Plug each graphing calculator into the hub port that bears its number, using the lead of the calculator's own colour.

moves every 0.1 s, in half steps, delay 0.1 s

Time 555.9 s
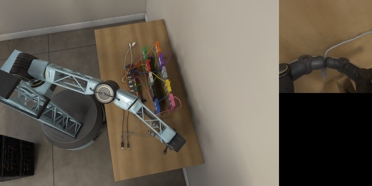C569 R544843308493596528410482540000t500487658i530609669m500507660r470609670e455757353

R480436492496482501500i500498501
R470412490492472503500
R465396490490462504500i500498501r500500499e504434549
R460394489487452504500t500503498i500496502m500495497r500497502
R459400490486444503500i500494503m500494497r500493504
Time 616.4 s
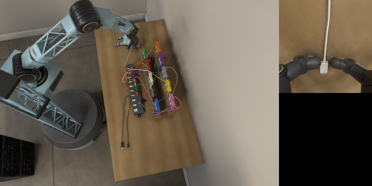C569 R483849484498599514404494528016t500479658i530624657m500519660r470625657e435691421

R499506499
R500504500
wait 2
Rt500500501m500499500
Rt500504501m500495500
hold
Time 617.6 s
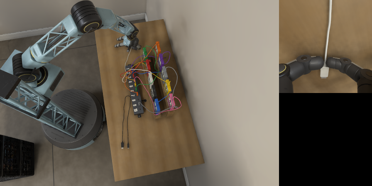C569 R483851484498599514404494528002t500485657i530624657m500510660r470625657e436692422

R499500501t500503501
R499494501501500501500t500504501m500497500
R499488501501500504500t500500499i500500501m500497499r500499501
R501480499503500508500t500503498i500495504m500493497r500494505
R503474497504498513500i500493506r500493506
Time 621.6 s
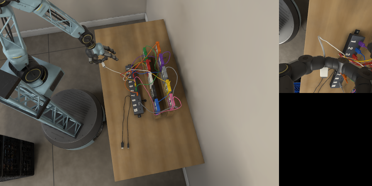C569 R435805424520598492596482522000t500487658i530595676m500507661r470595676e362639413

R500512438497578500500
R504510439499576501500
R506510438499576501500e530512524
R510510439499576501500e535514521
R513510439499576501500
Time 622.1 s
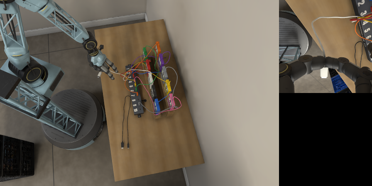C569 R435807408510598481589483458000t500487658i530595676m500507661r470595676e366641419

R516508439500576503500
R520506438500576503500
R525504438499574501500
R530504436500574500500
R534502435501574501500
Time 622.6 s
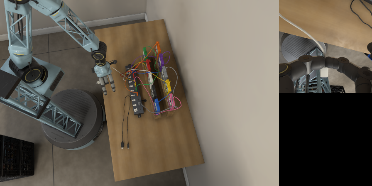C569 R441809390492598481533485407000t500487658i530595676m500507661r470595676e382648424

R540500432501574501500
R548500435501574499500
R555498436501572499500
R568494438503568497500
R581492445503560494500
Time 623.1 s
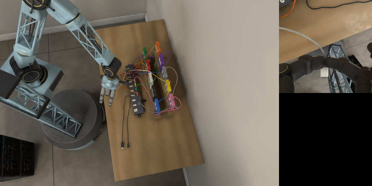C569 R455809372483598493466488407000t500487658i530595676m500507661r470595676e400657422

R589488459499534484500
R591486475492508475500e510504490
R581484490484496465500e480488500
R568486500482492459500e465480513
R555488507480492455500e459478518
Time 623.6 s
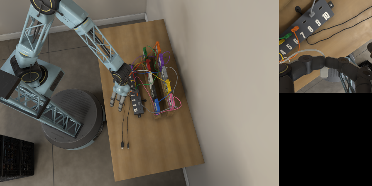C569 R476806365502599489451491413000t500487658i530595676m500507661r470595676e405660421

R545492508479494453500e460480517
R537496508477494452500
R528498508479494456500
R516496507486496475500
hold
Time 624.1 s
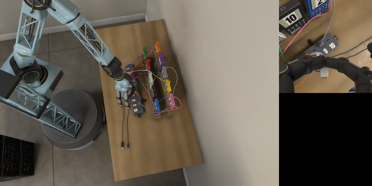C569 R487804366539588472451494413000t500487658i530595676m500507661r470595676e397655423

R500500503t500505497i500499500m500491495r500499500
Rt500503498i500501500m500494497r500501500
R500500500499500496500i500505498m500495497r500504498
R508502503493498482500i500507497r500507497
R516504504486494469500i500506497r500507497e506496472
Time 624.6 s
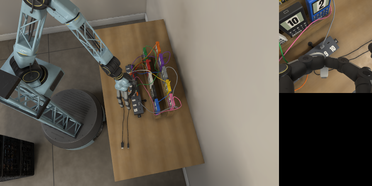C569 R489804366545584469452494413000t500487658i530599674m500507661r470598674e396655422

R517504506483490463500m500494497e516500465
R516504510484486462500t500504498i500501500m500493496r500500499e528506460
R514504506486482463500t500505497i500497502m500492495r500497502
R513506507487478462500i500495502r500495502
R508510508489476463500m500490494r500495503
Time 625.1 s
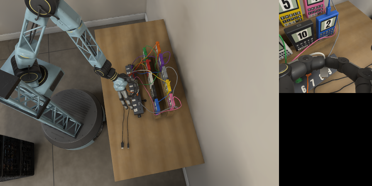C569 R493805367571562465460495409000t500487658i530600674m500507661r470601673e402656415

R507512507492474463500t500506496i500496501
R506512506493472465500i500498501r500497501
R506516506496470465500i500498501
R504520504497466466500
R506524503500462469500
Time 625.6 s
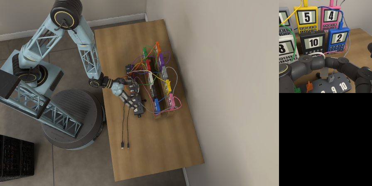C569 R496807369593533482482496402000t500487658i530595676m500507661r470595676e421671411

R506528503501460470500
R504542501503462480500
R504558501501468493500e565596472
R503554500500480497500
R501544501t500505497m500492495r500499500
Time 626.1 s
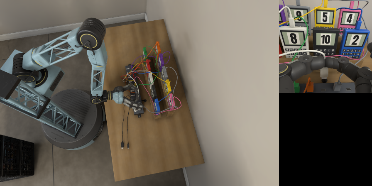C569 R498818370598517513513497401000t500487658i530595676m500507661r470595676e443696401

R500526500t500503498m500494497
R500508500500498500500i500504499m500495497r500504499
Ri500506497r500507497
Ri500507497r500507497
R499502501i500505497r500505497
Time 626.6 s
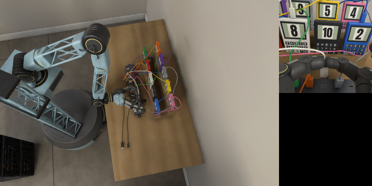C569 R498822370597517515516497401000t500487658i530599674m500507661r470599674e447703399

R494524500501500496500
R490546496503500492500i500502499r500503498
R494542494501500493500r500502499
R500520497
R501506501
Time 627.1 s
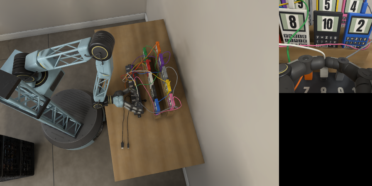C569 R497829370598512515515497401000t500487658i530604672m500507661r470604671e452713397

R504506501500500500500t500504498i500498501m500494497r500498501
R504508499i500496502m500493496r500495503
R503508500t500505497i500495503m500492495r500494504
Ri500494503m500491495r500494503
R501504501t500506496m500490494r500495502
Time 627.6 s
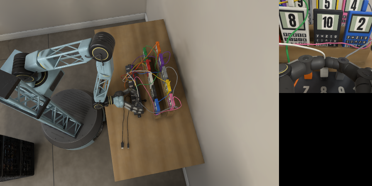C569 R497830370598512515516498401000t500487658i530599674m500507661r470599675e452715396

hold
Ri500497501r500498501
hold
hold
hold
R501504499499496499500t500507496m500489493
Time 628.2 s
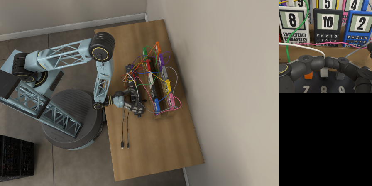C569 R497831370598512515516498401000t500487658i530595676m500507661r470595676e452715396

R501508496499492499500t500508495m500486491
R501514496499492501500t500509495
R500522497499492501500
R499526499e510532501
R501526499
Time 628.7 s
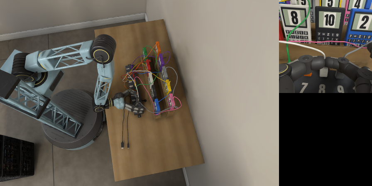C569 R497833369597512522522498403000t500487658i530595676m500507661r470595676e454718395

R500526500
R501530499
R501526499
R501524499
R501514499
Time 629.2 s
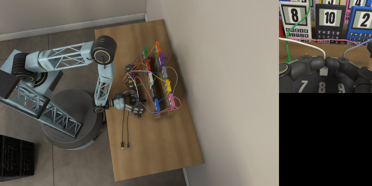C569 R497834369597511522522498403000t500487658i530595676m500507661r470595676e454721395

R501502499
R501500499
hold
hold
R501498499t500508495i500503499m500487492r500503499
R501494499t500502497i500514493m500497495r500514492
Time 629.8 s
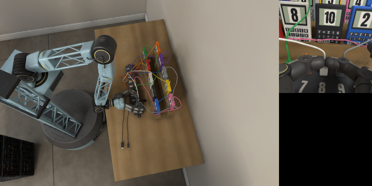C569 R497834369597512522522498403000t500487659i530595676m500507661r470595676e454720395

R501492499t500495499i500521487m500507498r500517491
R499492499t500493500i500523485m500511500r500520487
R492498497t500492500i500517487m500512501r500517488
R483500497t500493500i500510492m500506501r500512490
R470498493t500497500
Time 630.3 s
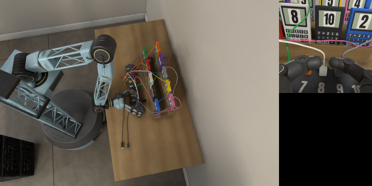C569 R496832369597512522522497403014t500480658i530622660m500518660r470620661e454719395

R460490489t500499500i500505496
R467476484500504503500t500501500e493478499
R482460482499510507500i500502498e480446514
R490454479497520514500e466422540
R492458477497528520500e452402548
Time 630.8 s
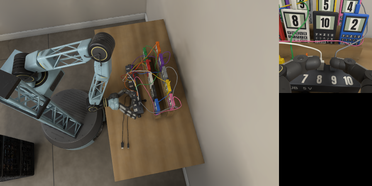C569 R489826365597516516517497401016t500479658i530625657m500518660r470624657e452714395

R493460482497534523500e438388545
R492462480499538524500e426382542
R493466482500540525500e417384544
R494470480501540527500e409390542
R496472479503542528500
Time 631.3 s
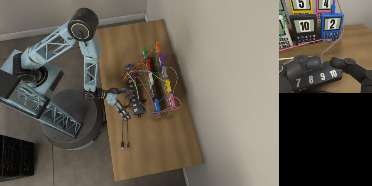C569 R486817358592536485485498401016t500479658i530625657m500518660r470625657e435686406

R496474479506542528500
R497474480507540527500e409414503
R497474477510540530500e415424492
R497474475514538531500e424440506
R499476476516536530500e438460525
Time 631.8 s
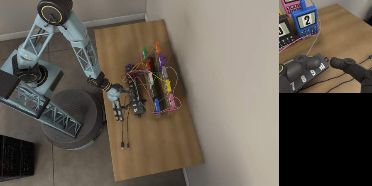C569 R485810351569559459451498413016t500479658i530625657m500518660r470625657e412663410

R497478472518534530500
R497480469520530528500
R499480467521522530500
R501480465525514531500
R500478458528506531500
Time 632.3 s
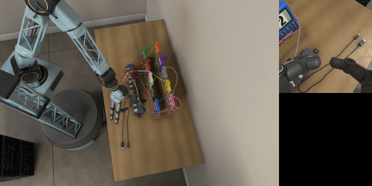C569 R483805344540582459431497428016t500479658i530625657m500518660r470625657e402657417

R496482451528500534500e525510472
R494484449530494535500e540518460
R494490449528480537500e551526455
R493492445527464538500e561536453
R493498448523450537500e562538443
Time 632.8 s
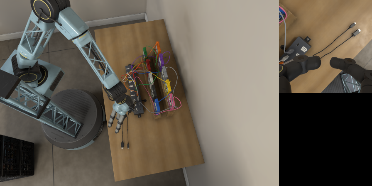C569 R480801331514598485439496421016t500479658i530625657m500518660r470625657e409660410

R494502452517442534500
R492506452511436531500
R492510458506430525500
R490514462501428518500
R489514463500428511500
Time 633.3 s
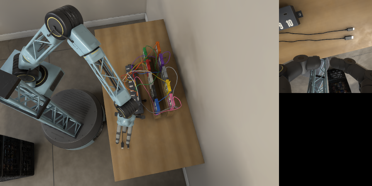C569 R478802319490599496495495400016t500479658i530625657m500518660r470625657e421668395

R489516463499428504500
R489520466500428500500
R489522469499426499500
R490526470499426499500
R490532473501428499500
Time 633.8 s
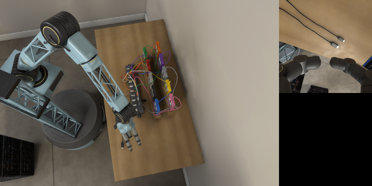C569 R475808309492599488561495421016t500479658i530625657m500518660r470625657e420667384

R490536473501428499500
R489542472500428497500
R490550476500428497500
R490566476500430500500
R492576477501438499500
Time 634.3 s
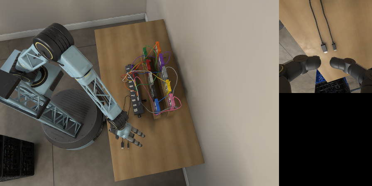C569 R472820302502599486597494477016t500479658i530625657m500518660r470625657e416666368

R494576483500458497500
R494568489500478497500
R499554496501490499500
R499538496
R497518497
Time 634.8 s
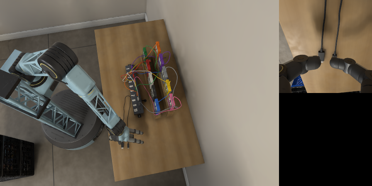C569 R471838298506599488600494506016t500479658i530625657m500518660r470625657e419674352

hold
hold
hold
R496522499
R492542497
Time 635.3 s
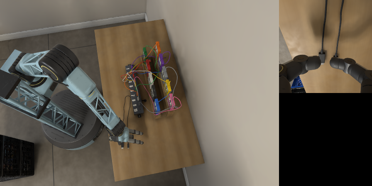C569 R471840298507599488600494505016t500479658i530625657m500518660r470625657e420675351

R494546497
R497536500
R499526501
R499522501
R500514500
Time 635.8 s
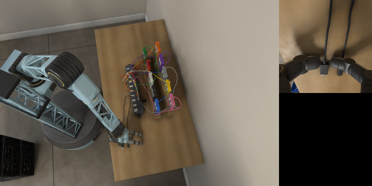C569 R470850298507599488600494505016t500479658i530625657m500518660r470625657e424681347

R500506500
R500506500t500500501
hold
Rt500499502
hold
Rt500500502m500498500
Rt500504501m500495500
R500506500499500499500
Rm500495500
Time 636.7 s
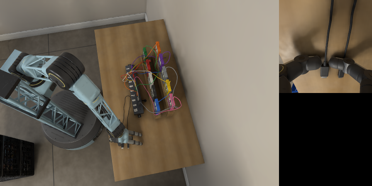C569 R470851298506599488600494505011t500481657i530625657m500516660r470625657e424682347

Rt500502501m500495500
Rt500502501
Rt500503501m500496500
Rm500496500
Rt500503501
